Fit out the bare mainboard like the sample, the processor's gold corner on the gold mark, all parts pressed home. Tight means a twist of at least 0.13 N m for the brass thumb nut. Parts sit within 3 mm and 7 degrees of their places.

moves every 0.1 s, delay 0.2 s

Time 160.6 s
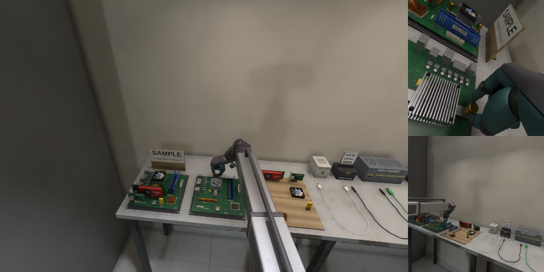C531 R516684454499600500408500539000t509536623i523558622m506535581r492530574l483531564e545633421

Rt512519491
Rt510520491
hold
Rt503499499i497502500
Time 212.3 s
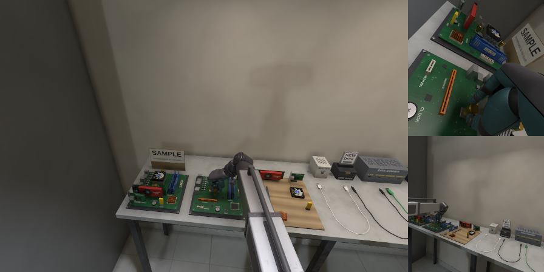C531 R513684425499600499408499538000t516534623i517560622m506534581r492531574l482532565e543632394

Rt500500499i499501500
Rt499496499i499504500
Rt499495499i499505500
Rt497497500i502504500
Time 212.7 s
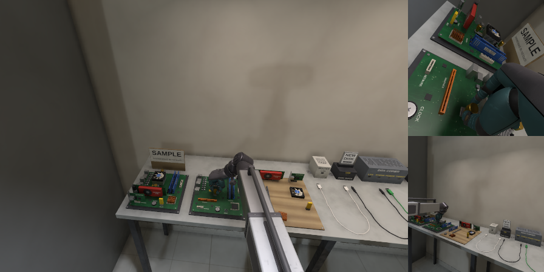C531 R513684425498600499408499538001t518532622i516563622m506534581r492531574l482532565e543632393

Rt491499500i507501500
Rt487503500i511497500
Rt487506500i511494500
Rt495508500i506493500
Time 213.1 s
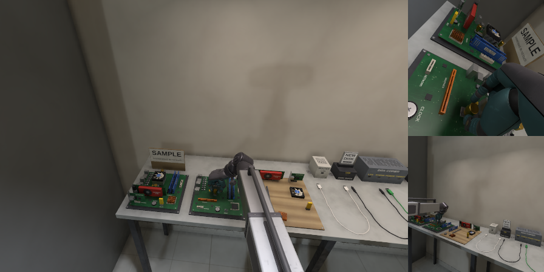C531 R513684425498600499408499538003t507531622i525564622m506534581r492531574l482532565e543632393

Rt504512499i498489498
Rt512517496i493483495
Rt513518495i493483494
Rt515513496i495488496
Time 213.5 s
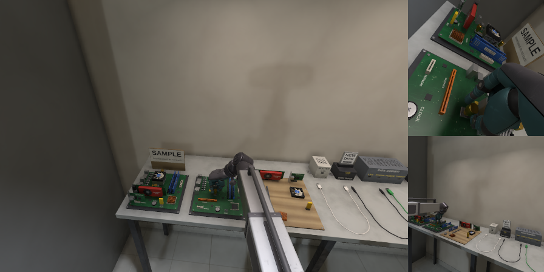C531 R513684425498600499408499538000t505537622i526555621m506535581r492531574l482532565e543632394

Rt515514496
Rt515515494i495488495
Rt514517493i495487495
Rt514518492
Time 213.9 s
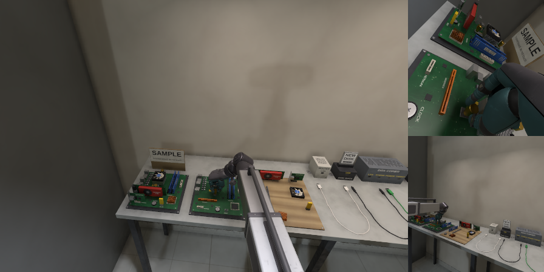C531 R513684425499600499408499538000t508535623i525556621m506535581r492531574l482532565e543632393

Rt512519491i496484494
Rt511520491
Rt510521491
hold
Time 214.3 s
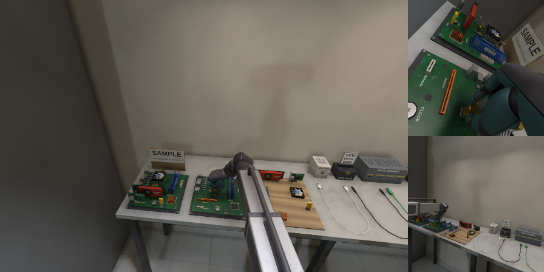C531 R513684425498600499408499538000t515534623i518560622m506534581r492531574l482532565e543632393

Rt501498499i498504500
Rt500495499i498507500
Rt498496499i499506500
Rt494498500i505503500
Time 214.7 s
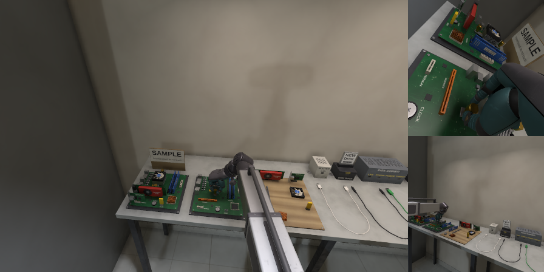C531 R513684425498600499408499538002t518532622i516563622m506534581r492531574l482532565e543632393

Rt489502500i510498500
Rt487505500i512495500
Rt491507500i508493500
Rt500510499i501491499
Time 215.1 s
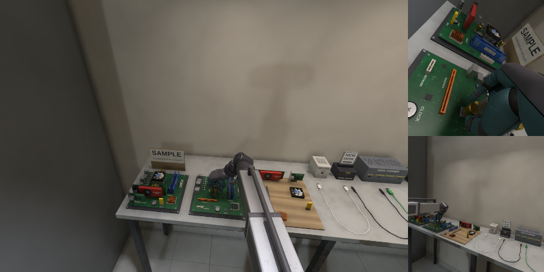C531 R513684425498600499408499538002t507532622i525564622m506534581r492531574l482532565e543632393

Rt509515497i494485496
Rt513518495i492482494
Rt515513497i495488496
Rt515513496
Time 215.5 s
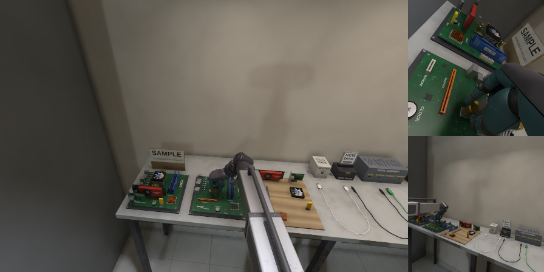C531 R513684425498600499408499538000t505537622i524555621m506535581r492531574l482532565e543632393

Rt515515495i496488496
R501501500t514516494i495487495
Rt514517492
Rt513519491i497484494
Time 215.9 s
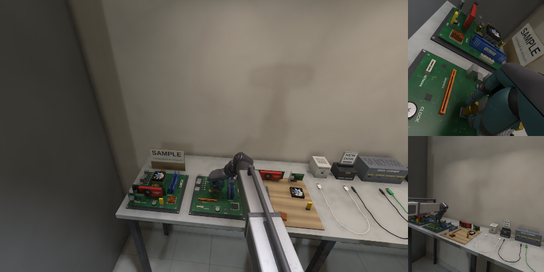C531 R513684425499600499408499538000t508535623i522557622m506535581r492531574l482532565e543632393

hold
Rt510521491
hold
Rt501499499i499502500
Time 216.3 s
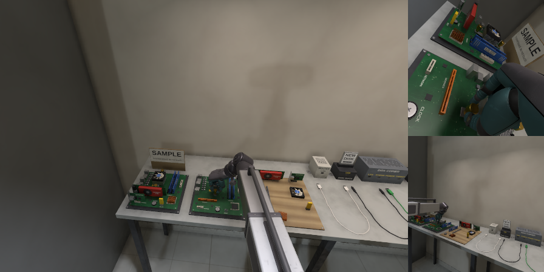C531 R513684425498600499408499538000t516534622i517560622m506534581r492531574l482532565e543632393

Rt500496499i499505500
Rt499495500i499505500
Rt496497500i503504500
Rt490500500i508501500
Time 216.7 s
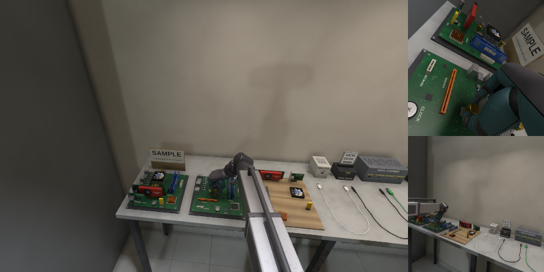C531 R513684425498600499408499538004t518530622i516565622m506534581r492531574l482532565e543633393

Rt487504500i512497500
Rt488506500i510494500
Rt496508500i504492500
Rt506513498i496487497
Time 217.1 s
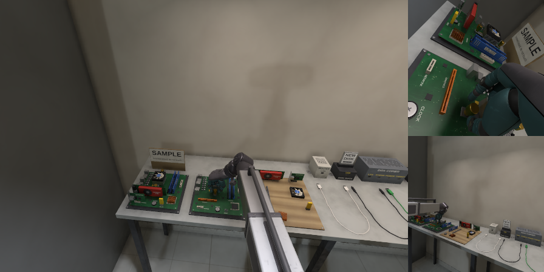C531 R513684425498600499408499538001t505533622i528563622m506534581r492531574l482532565e543633393

Rt512518495i492482494
Rt515514497i494487496
Rt515513496
Rt514514495
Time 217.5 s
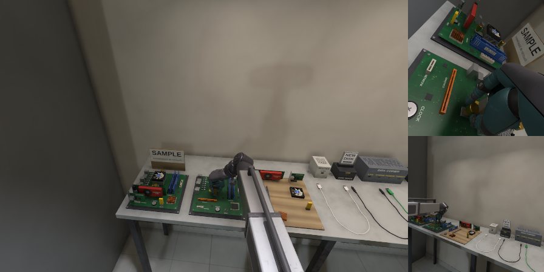C531 R513684425498600499408499538000t506537622i525556621m506535581r492531574l482532565e543633393

Rt514516494i496487495
Rt513517493i495486495
Rt513518492i496485494
Rt512520491i497483494
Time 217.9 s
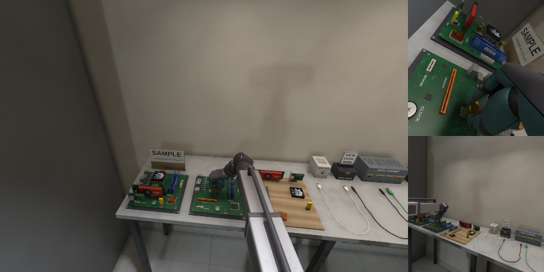C531 R513684425498600499408499538000t511534623i521558622m506534581r492531574l482532565e543632393

hold
hold
Rt502501499i498502500
Rt501498499i499505501
